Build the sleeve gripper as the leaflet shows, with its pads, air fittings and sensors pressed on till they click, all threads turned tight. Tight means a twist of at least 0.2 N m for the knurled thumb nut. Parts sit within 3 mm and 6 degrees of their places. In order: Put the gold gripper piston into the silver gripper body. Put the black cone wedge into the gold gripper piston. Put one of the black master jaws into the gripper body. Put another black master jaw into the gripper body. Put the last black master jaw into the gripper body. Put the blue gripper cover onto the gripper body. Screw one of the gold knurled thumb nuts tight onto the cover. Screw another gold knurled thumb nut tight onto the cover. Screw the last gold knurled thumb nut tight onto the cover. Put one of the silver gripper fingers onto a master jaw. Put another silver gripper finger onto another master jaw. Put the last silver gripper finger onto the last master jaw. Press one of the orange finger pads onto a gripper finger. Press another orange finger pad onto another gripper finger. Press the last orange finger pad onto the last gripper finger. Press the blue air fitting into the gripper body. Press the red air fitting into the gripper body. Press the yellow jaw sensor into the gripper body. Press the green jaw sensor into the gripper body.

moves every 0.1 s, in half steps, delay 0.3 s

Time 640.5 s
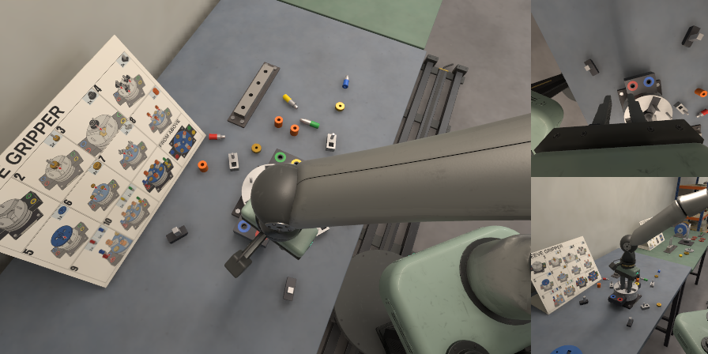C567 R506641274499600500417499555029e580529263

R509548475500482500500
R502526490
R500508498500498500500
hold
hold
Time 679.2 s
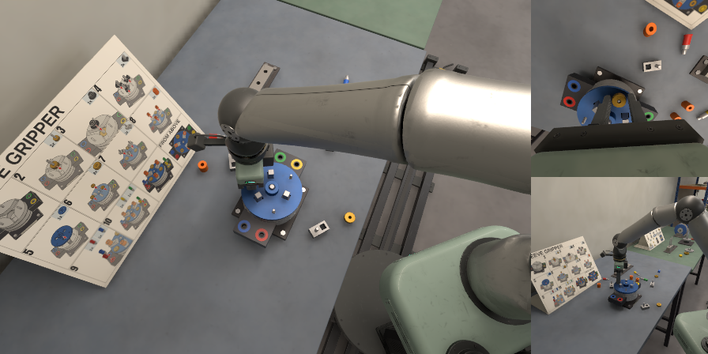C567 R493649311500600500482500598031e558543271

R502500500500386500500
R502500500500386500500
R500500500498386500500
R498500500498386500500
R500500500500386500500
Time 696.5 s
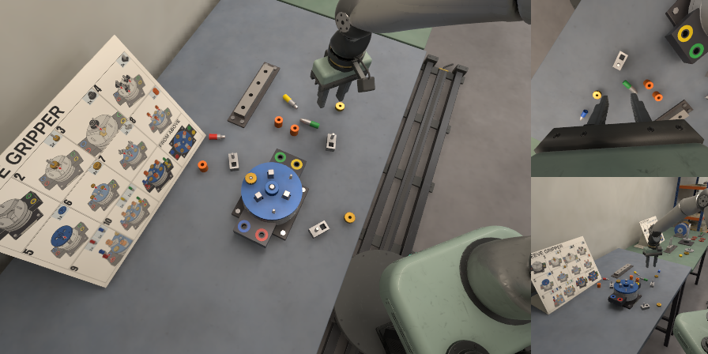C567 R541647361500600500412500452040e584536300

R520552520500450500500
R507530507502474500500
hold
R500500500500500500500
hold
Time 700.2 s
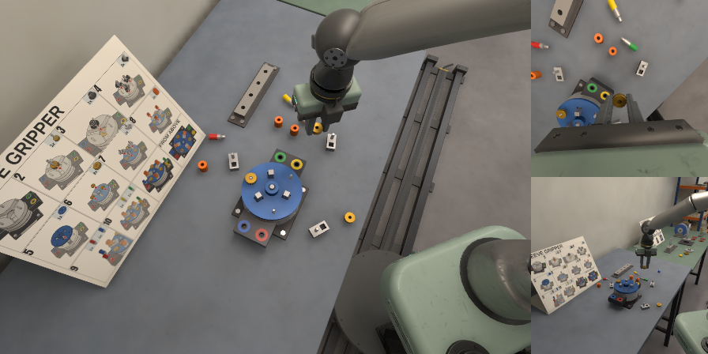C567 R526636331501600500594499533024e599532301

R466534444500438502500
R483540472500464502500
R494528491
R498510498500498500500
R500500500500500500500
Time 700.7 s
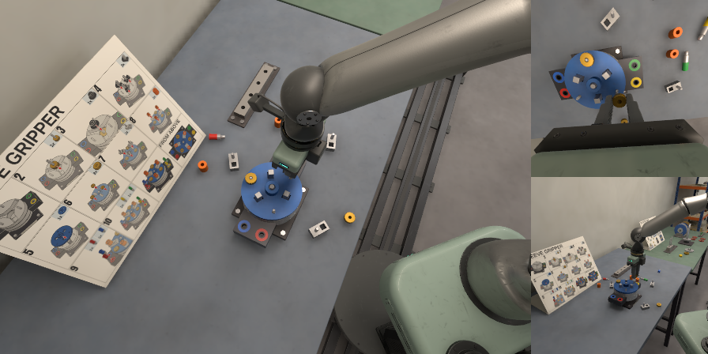C567 R515642313500600501547499588024e592536305

hold
hold
R500502500
R500506500
R500510500
R500512500
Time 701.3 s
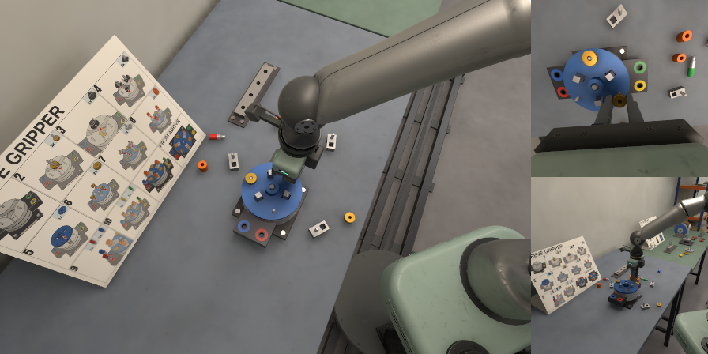C567 R514644312500600500544500590024e591538307

R500516500
R502518500
R502512500
R500504500
hold
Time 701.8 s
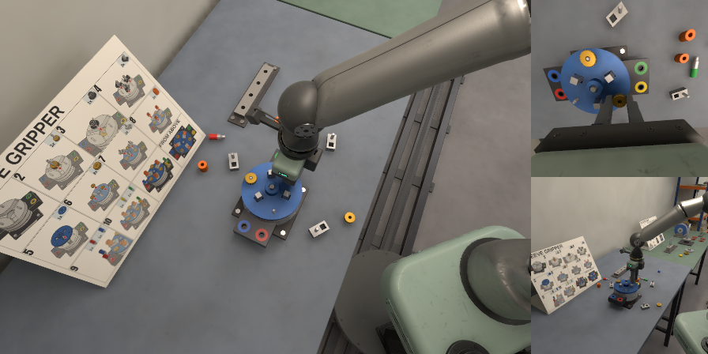C567 R514647312500600500544500590024e589539308

hold
R500502502500546500500
R500502502500594500500
R500502502500608500500
R502502502500610500500
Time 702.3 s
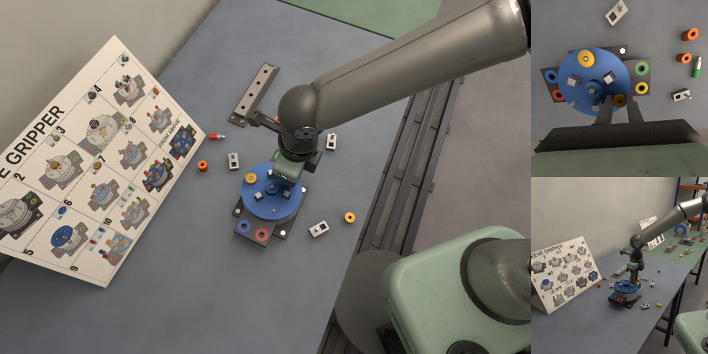C567 R514649312500600500548500587024e589539308

R502502502500610500500
R502502502500610500500
R502502502500610498500
R502502502500610498500
R502502502502610498500
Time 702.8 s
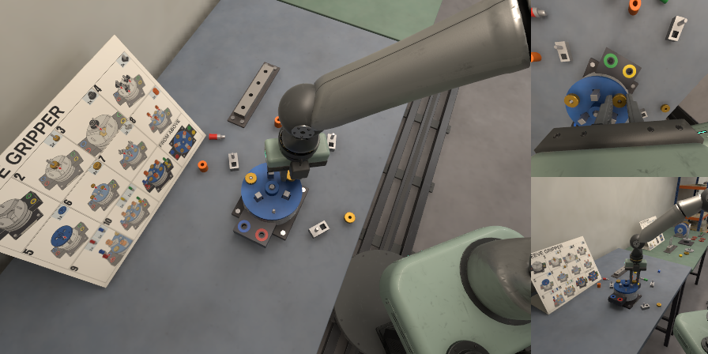C567 R514649312500600499600500503024e586536300

R502502502500610498500
R502502502500610500500
R502502502500608500500
R502502502500610500500
R502502502500610498500
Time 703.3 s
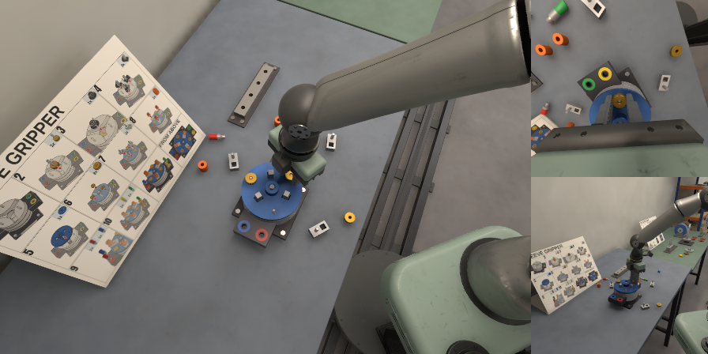C567 R514649312500600500552500414024e582534292

R502502500500610498500
R502502500500610500500
R502502500500610500500
R502502500500608500500
R502502500500608500500e486500471
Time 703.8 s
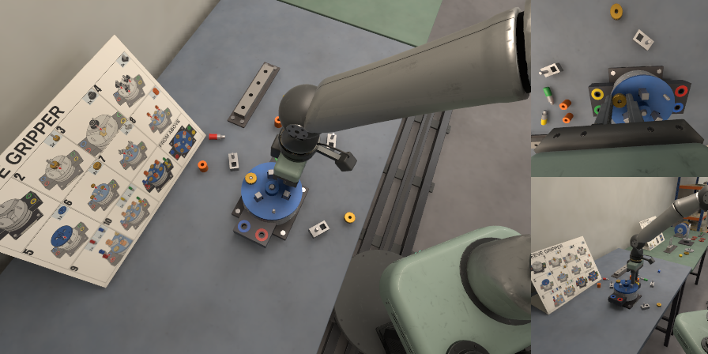C567 R514649312500600500451500413024e579533285

R502502500500610500500
R502502500500610500500
R500502500500608500500
R500502500500610500500
R500502500500610500500
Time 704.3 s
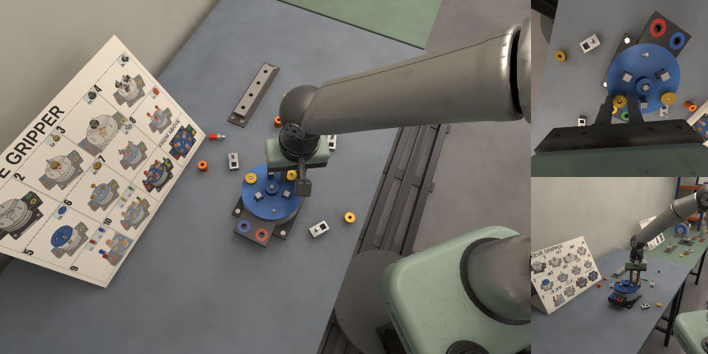C567 R514649312499600500400499499024e576533278

R500502500500608500500
R500500500500608500500
R500500500500610500500
R500500502500610500500
R500500502500608500500
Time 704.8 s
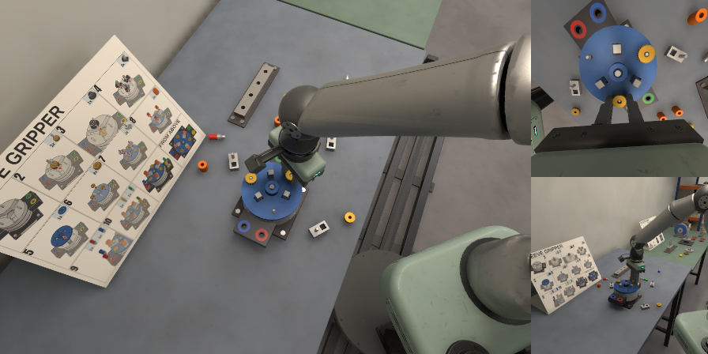C567 R514649312500600500450500586024e573533272

R500500502500600500500
R500500502500562500500
R500500502500522500500
hold
hold
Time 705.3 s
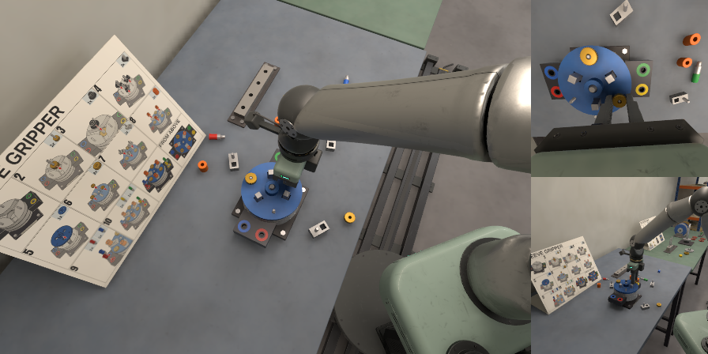C567 R514649312500600500544500590024e569535266

R500500502500498500510
R500500502500498500507
hold
hold
R500500498500492500500
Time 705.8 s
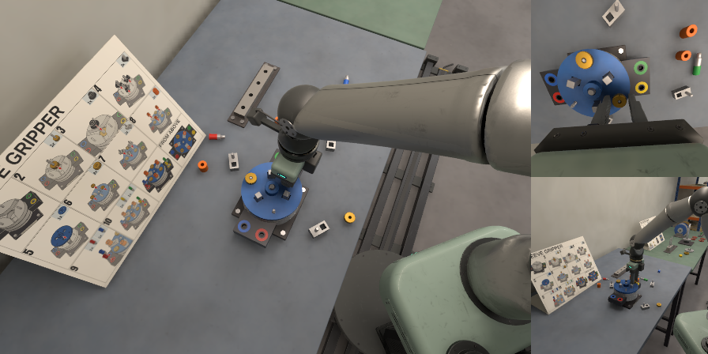C567 R514649312500600500548500588034e568535265

R500500498500452500500
R500500500500408500500
R502500500500390500500
R502502500500386500500
R500500500500386500500
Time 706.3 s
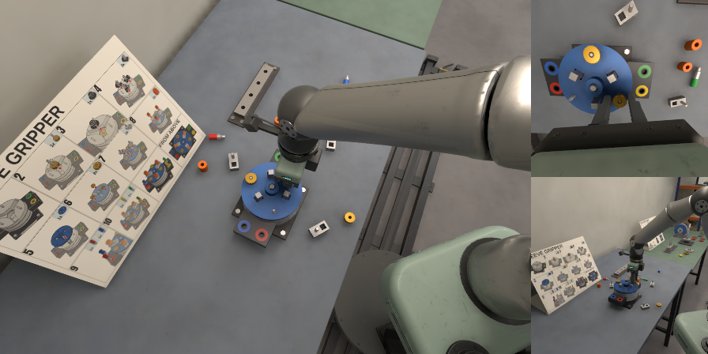C567 R514649312500600500523500597031e569535266

R500500500500386500500
R500500500500388500500
R500500500498388500500
R500500500498386500500
R500500500500386500500
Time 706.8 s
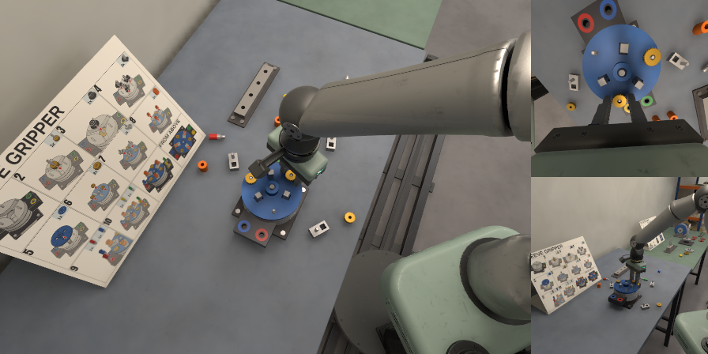C567 R515649312500600501424499565031e573533273

R500500500500388500500
R500500500500386500500
R500500502500386500500
R500500500500388500500
R500500500500388500500
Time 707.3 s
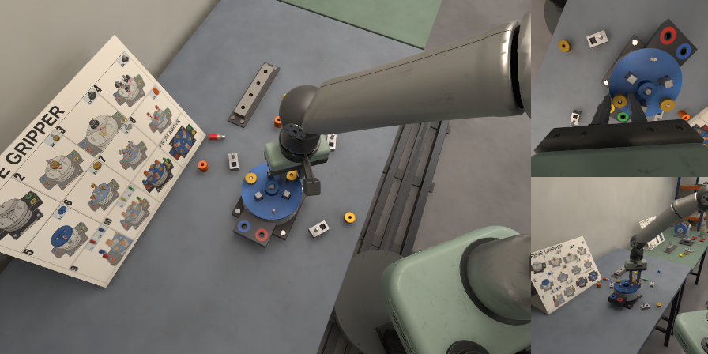C567 R514649312500600500407500463031e577533280

R500500500500386500500
R500500500500386500500
R500500500500386500500
R500500500500388500500
R500502500500388498500e506504520
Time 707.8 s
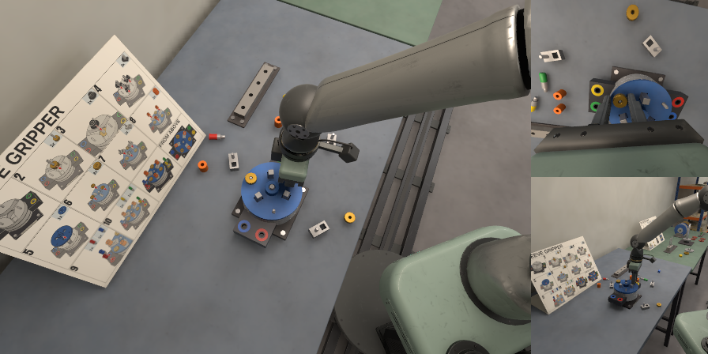C567 R514649312499600500491500400031e580533287

R500500500500386500500
R498500500500386500500
R500500500500388500500
R500502498500388500500
R502500500500386500500
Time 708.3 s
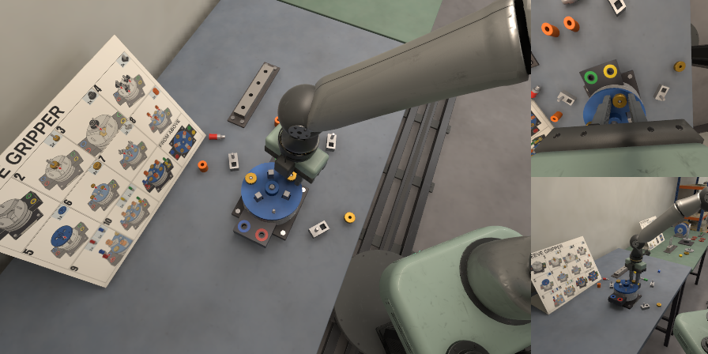C567 R514649312500600500584500446031e583534293

R500500500500386500500
R500500500500388500500
R500500500500388500500
R500500500498386500500
R500500500500394500500
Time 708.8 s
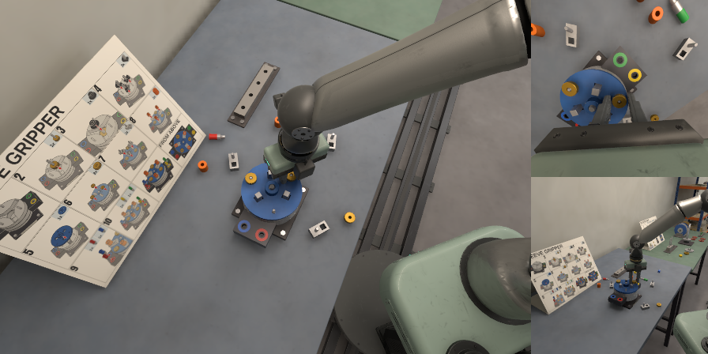C567 R514649312500600500587500550031e586537302

R500500500500436500500
R500502500500480500500
hold
R500500500500500500500
hold
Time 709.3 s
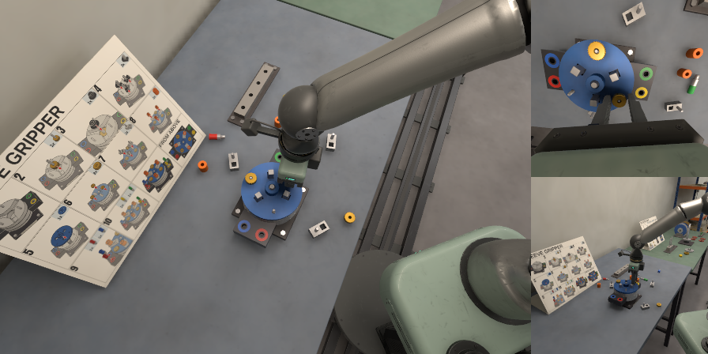C567 R514649312500600500521500598031e590540310

R500500500500500500469
hold
hold
hold
R502500500500508500500
R502500500500550500500
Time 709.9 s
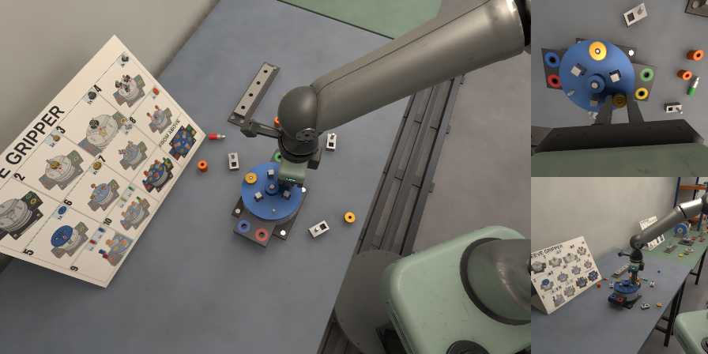C567 R514649312500600501521499598024e590541311

R500500500500592500500
R500500500500610500500
R500500500500614500500
R500500502500614500500
R500500502500614500500
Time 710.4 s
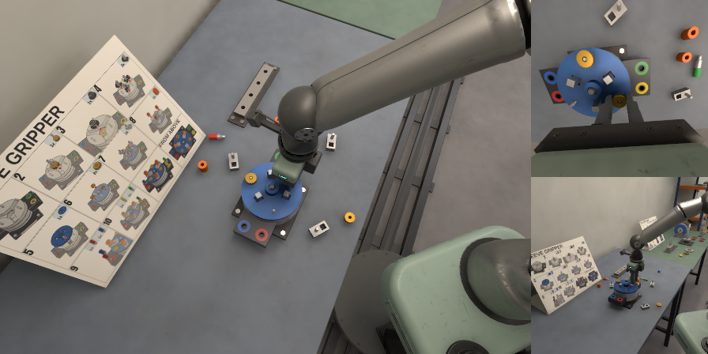C567 R514649312500600500555500584024e588539307

R500500502500614500500
R500500502500614500500
R500500502502612500500
R500500502502612500500
R500500502500614500500
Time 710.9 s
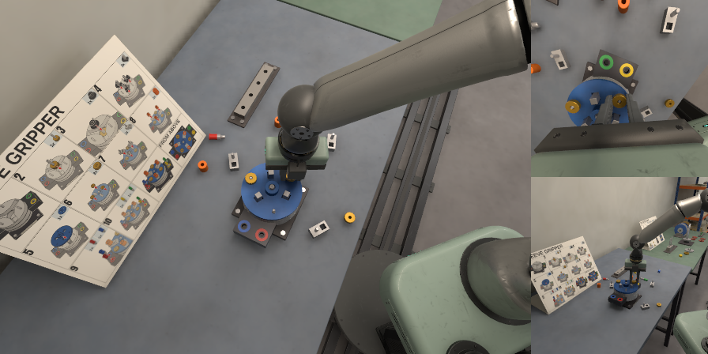C567 R514649312500600499599500490024e584535298

R500500502500614500500
R502500502500614500500
R502500502500614500500
R502500502500612498500
R502500502500614498500
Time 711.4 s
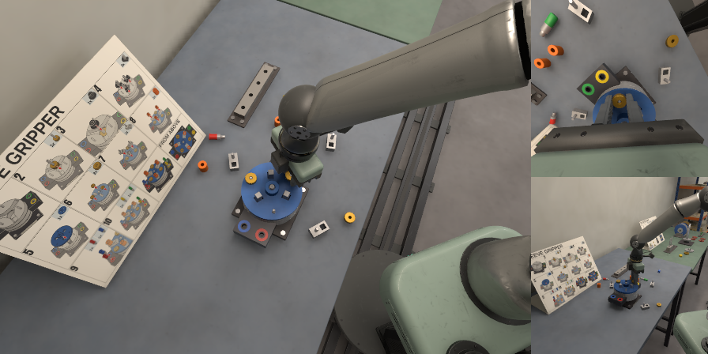C567 R514649312500600500537500407024e581534290

R502500502500614500500
R502500502500614500500
R502500502500612500500
R502500502500614500500e486500469
R502500502500614500500
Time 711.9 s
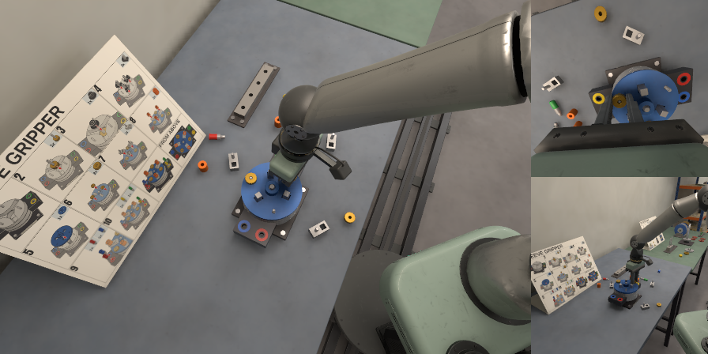C567 R514650312500600500434500425024e578533284

R502500502500614500500
R502500500500614500500
R502500500500614498500
R502500500500612498500
R502500500500612500500
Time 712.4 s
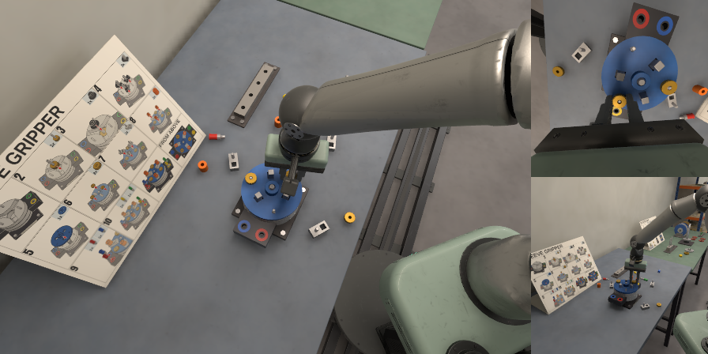C567 R514650312500600500403500524024e574533276

R502500500500614500500
R500500500500614498500
R500500500500612498500
R500498500500604500500
R500498502500564500500
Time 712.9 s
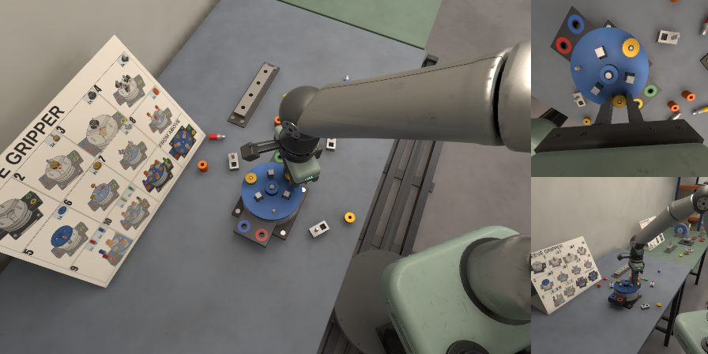C567 R514650312500600500477500597024e571534270

R500498502500522500500
hold
hold
R500498500500500500510
R500498500500500500508
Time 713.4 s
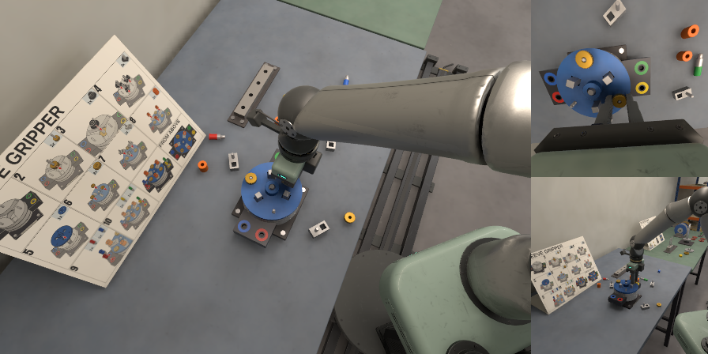C567 R514650312500600500547500588024e568535265

R500500500500490500500
R500502500500450500500
R500500500500408500500
R502500500500390500500
R502500500500386500500
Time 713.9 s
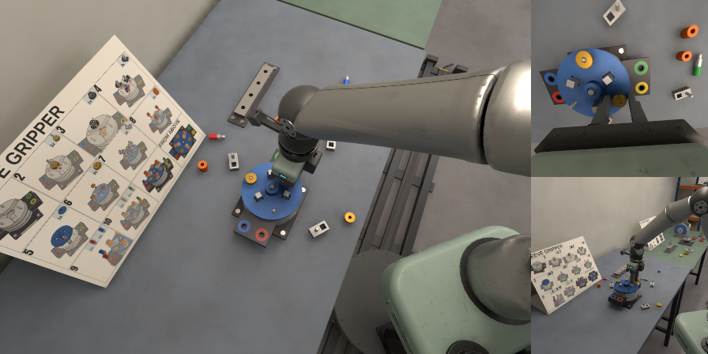C567 R514649312500600500545500589032e568535265

R500500500500386500500
R500500500500386500500
R500500500500388500500
R500500500500388500500
R500500500500386500500
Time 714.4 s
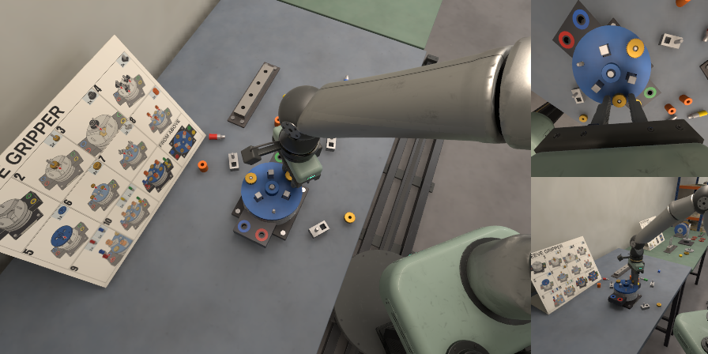C567 R514650312500600500449500586032e572534272

R500500500500386500500
R500500500500386500500
R500500500500388500500
R500500502500388500500
R500500502500386500500
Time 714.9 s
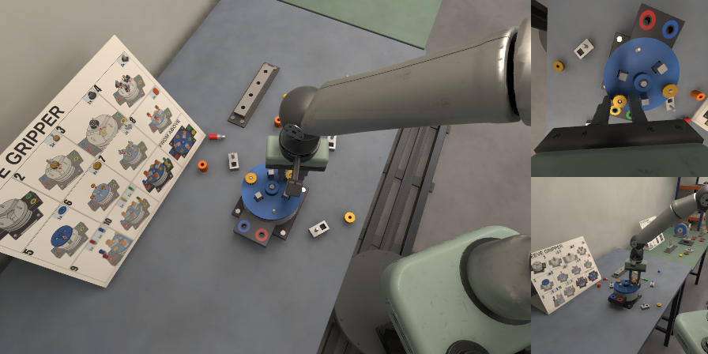C567 R514650312500600500400500495032e576533278

R500500500500386498500
R500500498500388498500
R500500500500388500500
R500500500498388500500
R500500500500386500500
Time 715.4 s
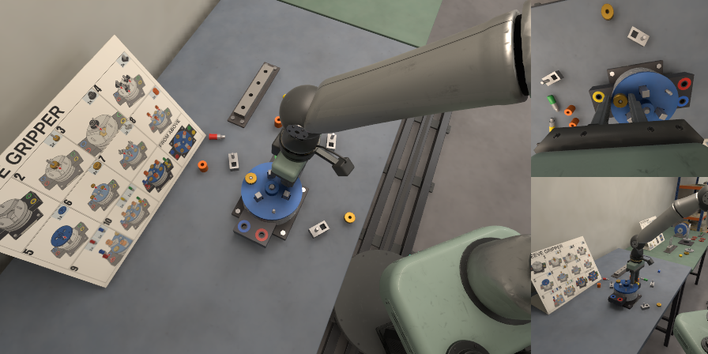C567 R514649312500600500459500409032e579533285

R500500500500386500500
R500500500500386500500
R500502500500388500500e508504522
R500502500500388500500
R500500500500386500500
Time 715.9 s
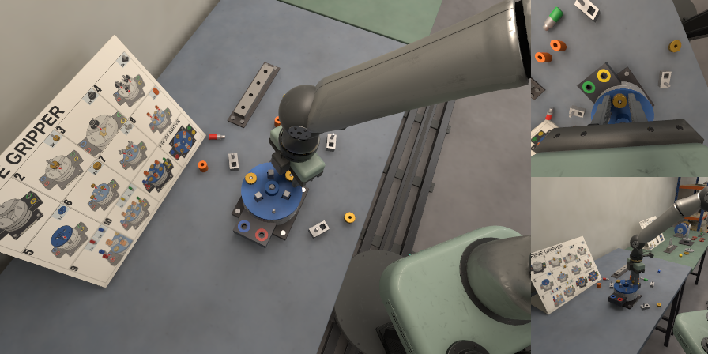C567 R514649312500600500562500422032e582534292

R500500500500386500500
R500500500500388500500
R500500500500388500500
R500500500500388500500
R500500498500386500500
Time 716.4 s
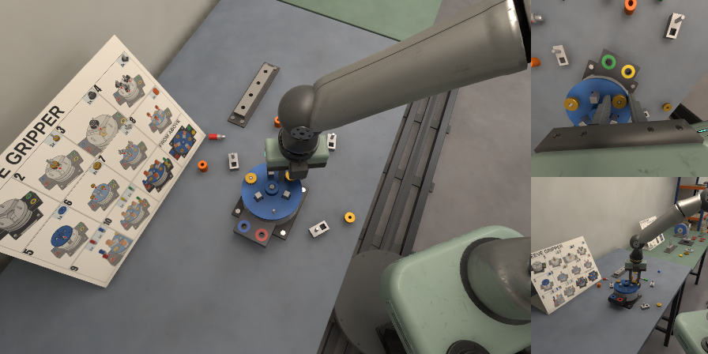C567 R514649312500600500598500519032e585536300

R500500500500394500500
R502500500500436500500
R500500500500480500500
hold
hold
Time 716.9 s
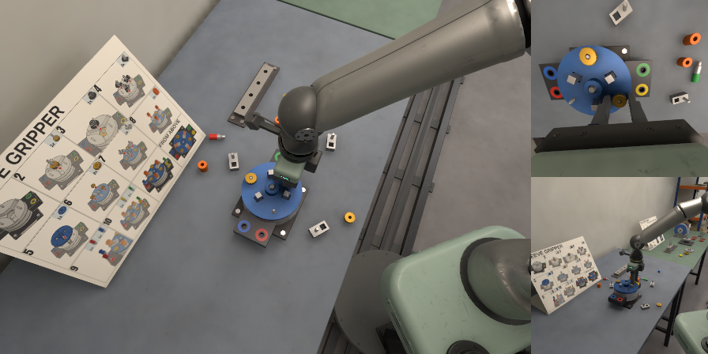C567 R514649312500600501530499595032e589540310

R500500500498500500469
hold
hold
hold
R500500500500508500500
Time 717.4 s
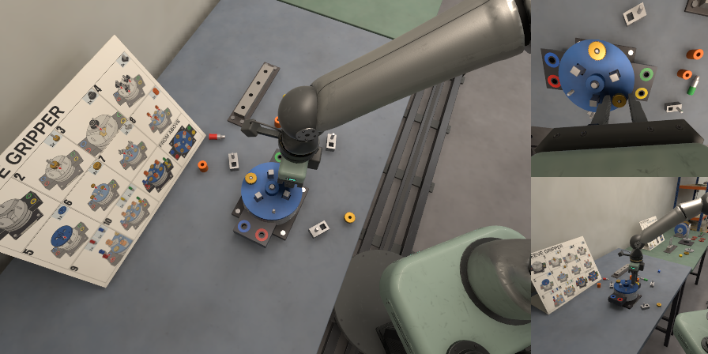C567 R514649312500600500521500598025e590541311

R500502500500550500500
R500502500500592500500
R500502502500610500500
R500502502500614500500
R500502502502614500500
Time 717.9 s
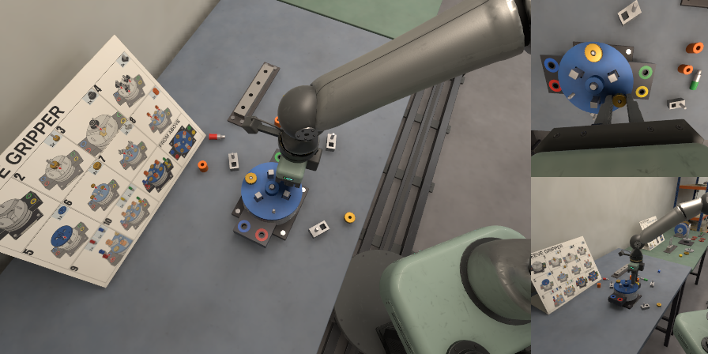C567 R514649312500600500537500593024e589540309

R500502502502614500500
R500500502500612500500
R500500502500612498500
R502500502500614498500
R502500502500614500500
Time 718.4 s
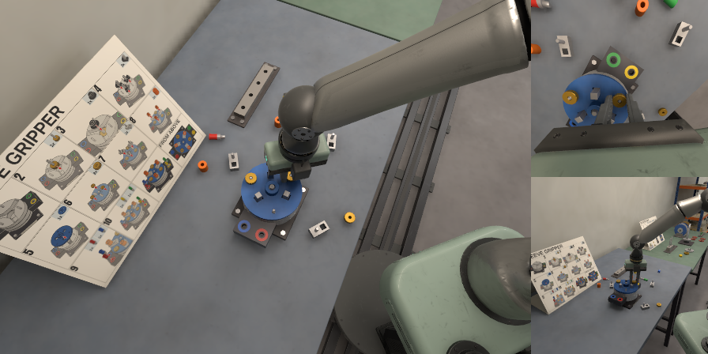C567 R514649312500600500599500511024e585536299

R502500502500614500500
R502500502500614498500
R502500502500612498500
R502500502500614498500
R502500502500614498500
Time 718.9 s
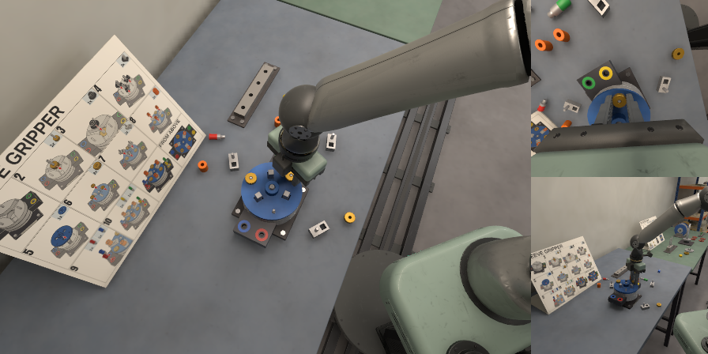C567 R514650312499600499555500417024e582534292

R502500502500612500500
R502500502500612500500
R502500500500614500500
R502500500500614500500
R502500500500614500500
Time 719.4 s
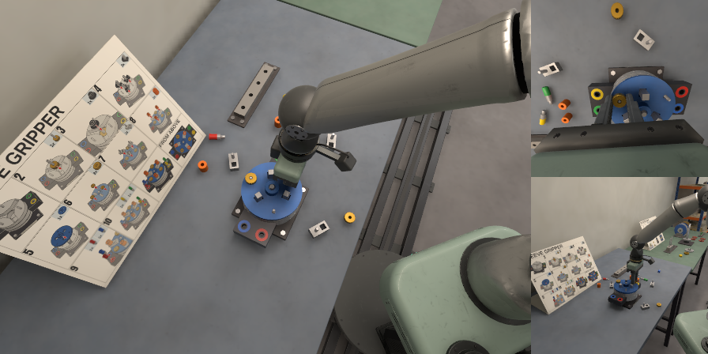C567 R514650312499600500452500412024e579533285

R502500500500614500500e486502471
R502500500500614500500
R502500500500614500500
R502500500500614500500
R500500500500614500500
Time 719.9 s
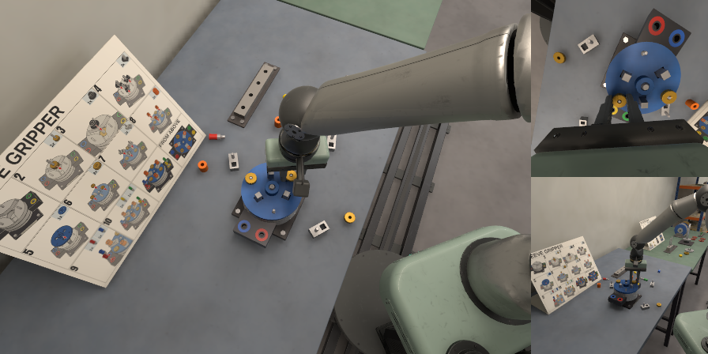C567 R514650312500600500400500503024e575533278

R500500500500612500500
R500500500500612500500
R500500500500614500500
R500500500500614500500
R500500500500606500500
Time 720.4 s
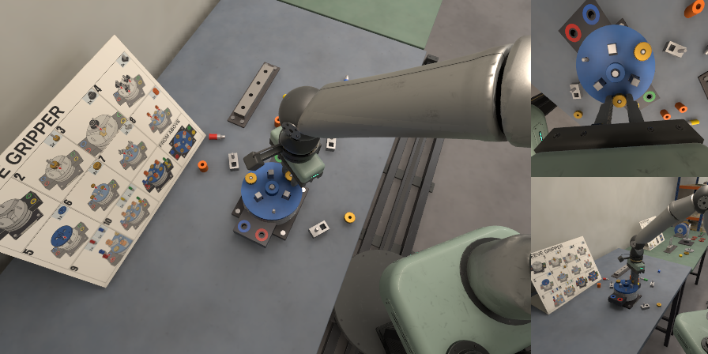C567 R514650312500600500457500590024e572534271

R500500502500564500500
R500500502500522500500
hold
hold
R500500502500498500510
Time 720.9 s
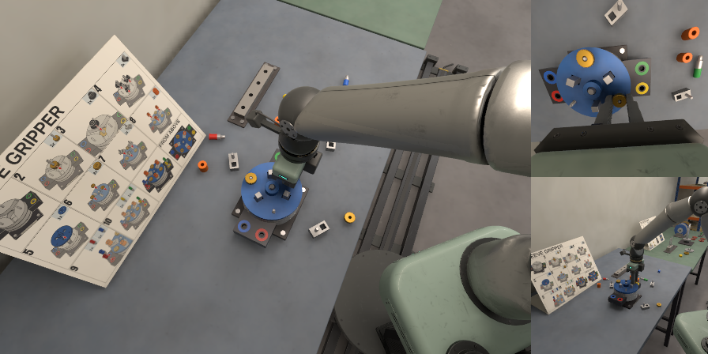C567 R514650312500600500547500588024e568535265

R500500502500498500507
R500500500500492500500
R500500498500452500500
R500500498500406500500
R500500500500388500500
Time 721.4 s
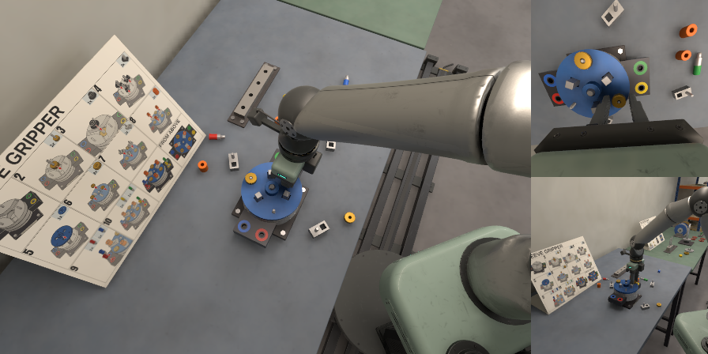C567 R514650312500600501548500588032e568535265

R500500500500388500500
R500500500500386500500
R502500500500386500500
R500500500500386498500
R500500500500386498500
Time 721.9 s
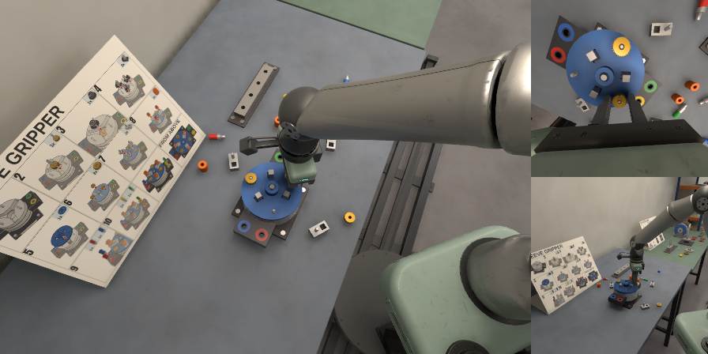C567 R514650312500600501470499595031e571534270

R500500500498386500500
R500500500498386500500
R500500502500388500500
R500500500500388500500
R500500500500386500500
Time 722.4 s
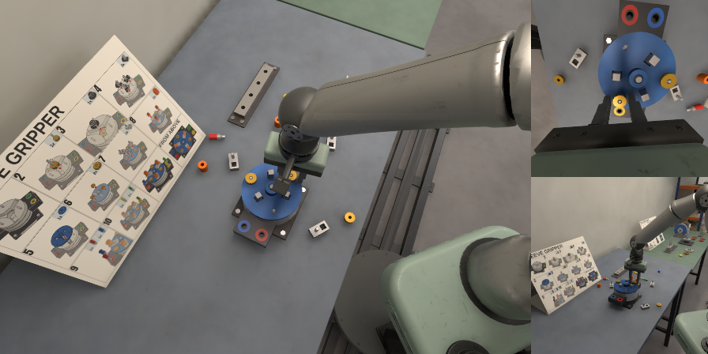C567 R514650312500600500401500517031e575533277

R500500500500386500500
R500500500500386500500
R500500500500386500500
R500502500500386500500
R500502500500388500500e506504520
